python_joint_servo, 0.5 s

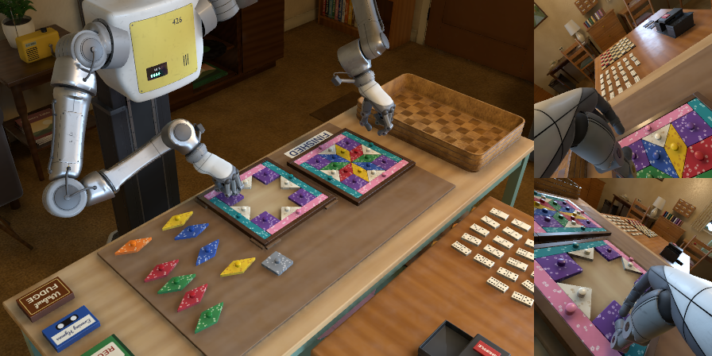R joints 24 38 -69 137 -1 -82 71, 430 -47 34, 4 15 -99, 95 31 9, 0, tips 18 40 123, 19 62 124, 7 47 74, -11 44 66. L joints 101 78 -122 104 -117 33 -110, 616 369 142, 0 0 -100, -100 -9 0, 11, tips 17 -32 122, 18 -70 124, 7 -47 80, -11 -44 71. Torso joints 708. Base. Camera 1460 -905 1092, -57 56 -60, 70 71 0
right.servo_j([0.419, 0.668, -1.211, 2.391, -0.017, -1.425, 1.231])
right.gripper.move(0.000)
right.move_thumb(0.018, 0.040, 0.123)
right.move_index(0.019, 0.062, 0.124)
right.move_middle(0.007, 0.047, 0.074)
right.move_ring(-0.011, 0.044, 0.066)
left.servo_j([1.769, 1.363, -2.136, 1.807, -2.048, 0.580, -1.911])
left.gripper.move(0.011)
left.move_thumb(0.017, -0.032, 0.122)
left.move_index(0.018, -0.070, 0.124)
left.move_middle(0.007, -0.047, 0.080)
left.move_ring(-0.011, -0.044, 0.071)
torso.move(0.708)
base.move(0.000, 0.000, 0.000)

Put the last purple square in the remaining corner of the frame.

right.servo_j([0.416, 0.671, -1.208, 2.399, -0.016, -1.426, 1.231])
right.gripper.move(0.001)
right.move_thumb(0.018, 0.038, 0.123)
right.move_index(0.019, 0.064, 0.124)
left.move_ring(-0.011, -0.044, 0.070)
